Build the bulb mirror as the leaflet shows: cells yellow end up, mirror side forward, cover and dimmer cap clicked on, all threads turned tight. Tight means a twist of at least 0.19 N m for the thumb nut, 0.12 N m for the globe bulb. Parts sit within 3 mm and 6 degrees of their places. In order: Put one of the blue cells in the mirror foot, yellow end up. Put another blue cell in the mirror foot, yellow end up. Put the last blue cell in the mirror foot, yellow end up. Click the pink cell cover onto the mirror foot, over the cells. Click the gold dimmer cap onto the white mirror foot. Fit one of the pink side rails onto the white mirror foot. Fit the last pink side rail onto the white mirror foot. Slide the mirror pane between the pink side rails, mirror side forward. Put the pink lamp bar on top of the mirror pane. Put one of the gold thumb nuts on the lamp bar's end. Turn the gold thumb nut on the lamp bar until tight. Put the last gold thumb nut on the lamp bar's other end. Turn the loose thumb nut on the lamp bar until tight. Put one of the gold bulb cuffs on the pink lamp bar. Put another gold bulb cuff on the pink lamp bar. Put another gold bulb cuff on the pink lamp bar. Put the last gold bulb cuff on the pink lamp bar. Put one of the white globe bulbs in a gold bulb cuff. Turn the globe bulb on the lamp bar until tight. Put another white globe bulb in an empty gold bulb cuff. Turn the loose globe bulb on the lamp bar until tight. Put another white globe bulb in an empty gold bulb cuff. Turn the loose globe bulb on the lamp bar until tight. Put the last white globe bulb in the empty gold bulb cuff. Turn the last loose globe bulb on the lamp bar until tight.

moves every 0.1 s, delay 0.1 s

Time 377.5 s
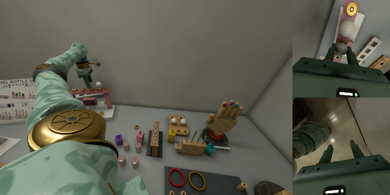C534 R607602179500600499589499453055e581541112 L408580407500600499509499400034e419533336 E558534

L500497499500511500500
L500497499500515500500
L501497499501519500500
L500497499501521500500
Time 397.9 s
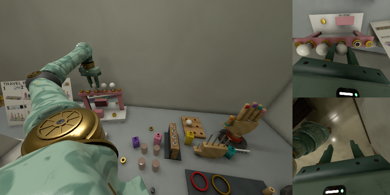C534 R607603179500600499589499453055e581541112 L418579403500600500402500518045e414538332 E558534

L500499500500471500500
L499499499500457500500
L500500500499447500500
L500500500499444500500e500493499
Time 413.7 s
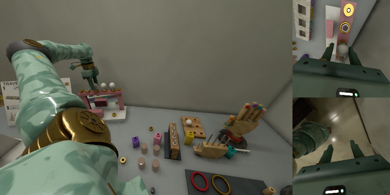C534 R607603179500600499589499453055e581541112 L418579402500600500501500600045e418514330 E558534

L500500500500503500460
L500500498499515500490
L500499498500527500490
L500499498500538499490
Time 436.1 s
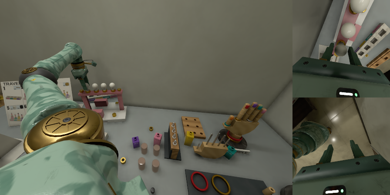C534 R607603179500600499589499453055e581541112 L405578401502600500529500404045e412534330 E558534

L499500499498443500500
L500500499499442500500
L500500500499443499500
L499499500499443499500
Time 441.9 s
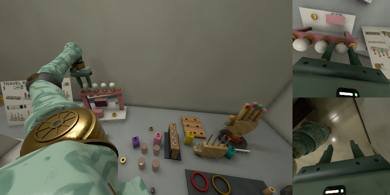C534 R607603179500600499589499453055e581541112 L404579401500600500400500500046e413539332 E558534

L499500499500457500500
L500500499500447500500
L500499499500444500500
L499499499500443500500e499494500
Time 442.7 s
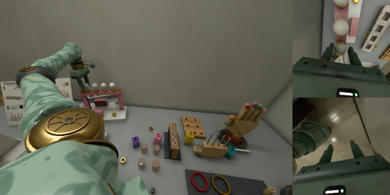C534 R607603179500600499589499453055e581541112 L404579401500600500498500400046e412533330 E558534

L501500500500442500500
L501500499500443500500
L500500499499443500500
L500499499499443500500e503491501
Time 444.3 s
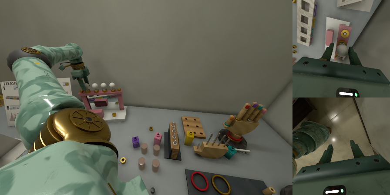C534 R607603179500600499589499453055e581541112 L404578401500600500492500600046e415519330 E558534

L500500500
hold
L500500500500501500460
L500499500500501500460
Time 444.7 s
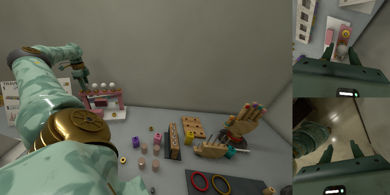C534 R607603179500600499589499453055e581541112 L404578401500600500489500599046e415519330 E558534

L500499500500503500460
L500500498500515500490
L500499498500528500490
L499499499500540500490
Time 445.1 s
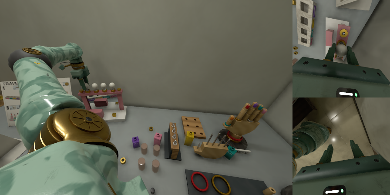C534 R607602179500600499589499453055e581541112 L404578401500600500504500600034e415520330 E558534

L500499499501549500500
L500498499501553500500
L499498499501554499500
L499498498500553499500
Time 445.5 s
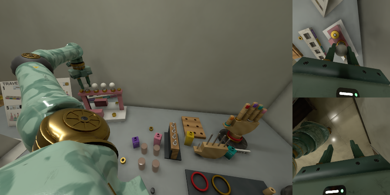C534 R607602178500600499589499453055e581541112 L404579401500600499570501572033e414523330 E558534

L499498498500552500500
L499498499500553500500
L499497499500553500500
L499497499501553500500
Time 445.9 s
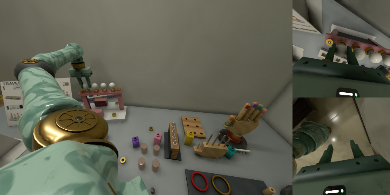C534 R607602179500600499589499453055e580541112 L404579402499600499600501501033e413527330 E558534

L499497499501553499500
L499497499500552499500
L499498499500552500500
L499498499500552500500
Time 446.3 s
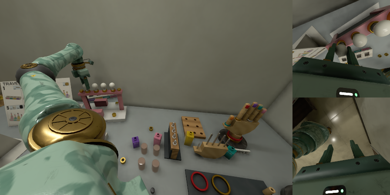C534 R607602179500600499589499453055e580541112 L404579402499600500570501429033e412531330 E558534

L498497499500553500500
L499497499501553500500
L499497500501552500500
L499497500501552500500
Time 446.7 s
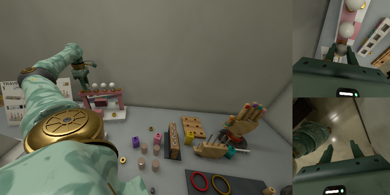C534 R607602179500600499589499453055e580541112 L404579401500600500499500400033e412534330 E558534

L500497499501552500500
L500497500501553500500
L500497500501553500500
L500497500501553500500
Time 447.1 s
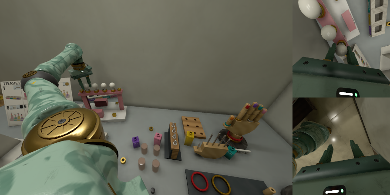C534 R607602179500600499589499453055e581541112 L405579401500600500428500431033e412537330 E558534

L500497500501551499500
L501497499500544499500
L501497499500535500500
L501497500501520499500
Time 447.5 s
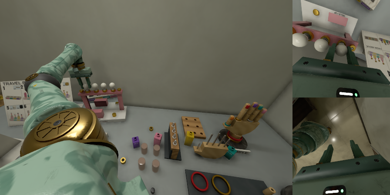C534 R607602178500600499589499453055e581541112 L404580401500600499400500494033e413539331 E558534

hold
L501497500500501500500
hold
L501497500500500499512
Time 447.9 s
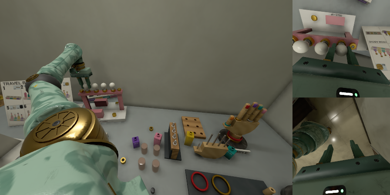C534 R607602179500600499589499453055e581541112 L404580401500600499400500506033e413540331 E558534

hold
L501497499500497500500
L500499499500484500500
L500500500500470500500
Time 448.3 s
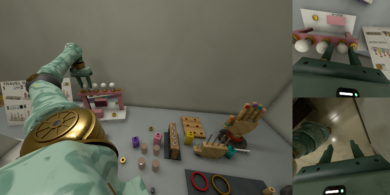C534 R607603179500600499589499453055e580541112 L405579401501600499400501501045e413539331 E558534

L500500500499457500500
L500500500499448500500e500496499
L500500500499444500500
L500500500499443500500
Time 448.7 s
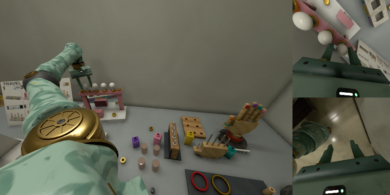C534 R607603179500600499589499453055e580541112 L405579401501600500422501438045e413537331 E558534

L500500499499443500500
L499500499499444500500
L499500500499444500500
L500500500499443501500
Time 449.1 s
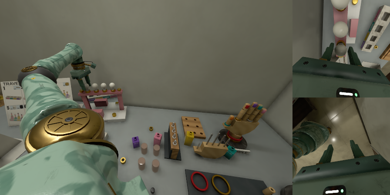C534 R607603179500600499589499453055e581541112 L405579401501600499496499400045e412533330 E558534

L500499500499443501500e501492500
L500499500500443500500
L499500499500443500500
L499500499499442500500
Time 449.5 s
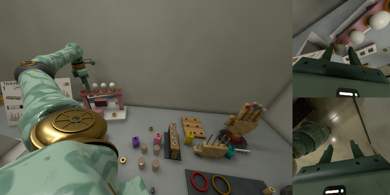C534 R607603179500600499589499453055e581541112 L405579401501600500573499432045e413529330 E558534

L500500500499443500500
L500500500499443500500
L499500499499443500500
L499499499500443500500
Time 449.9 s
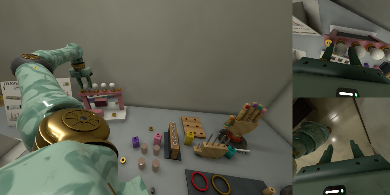C534 R607603179500600499589499453055e581541112 L405579401501600499599500512045e414524330 E558534

L500499499500443500500e502491501
L500499499499443500500e501497500
L500500500499443500500e500501499
L500500500500445500500
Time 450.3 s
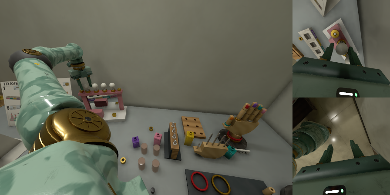C534 R607603179500600499589499453055e581541112 L405579401501600499555500583045e415520330 E558534

L500500500500453500500e500499501
L500499499499464500500e499503500
L500500500500480500500
L500500500500493500500
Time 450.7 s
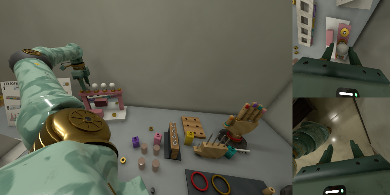C534 R607603179500600499589499453055e581541112 L405579401501600499496501600045e415520330 E558534

hold
hold
L500499500500501500460
L499500500500501500460
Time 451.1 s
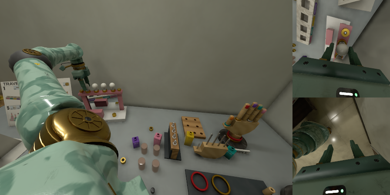C534 R607603179500600499589499453055e581541112 L405579401501600499493501600045e415520330 E558534

L499500499500503500464
L499500499500515500500
L499499499501529500500
L500499499501542500500
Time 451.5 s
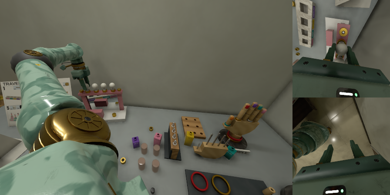C534 R607603179500600499589499453055e581541112 L405579401501600499509501600034e415521331 E558534

L500499500501551500500
L500499500501555499500
L500499500501555499500
L500499501501555499500
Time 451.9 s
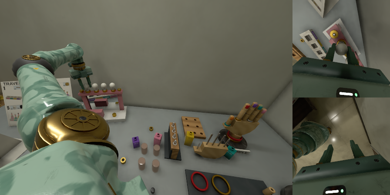C534 R607603179500600499589499453055e581541112 L405579401500600498575501566034e414525330 E558534

L500498501501554499500
L500498501501554499500
L501498500501555499500
L501498500501555499500
